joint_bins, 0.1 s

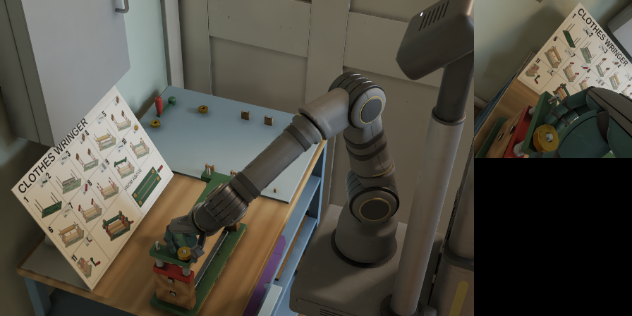R joints -20 8 35 111 -47 58 93, 378 267 187, -1 0 -100, 96 -27 -1, 36, tips 13 14 104, 19 63 105, 3 62 105. Torso joints 429. Base. Camera -86 1102 1249, 29 -70 -65, -93 -38 -1

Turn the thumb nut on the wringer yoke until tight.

131 121 120 135 160 105 69 120 128 128 128 128 128 128 128 128 128 128 128 128 128
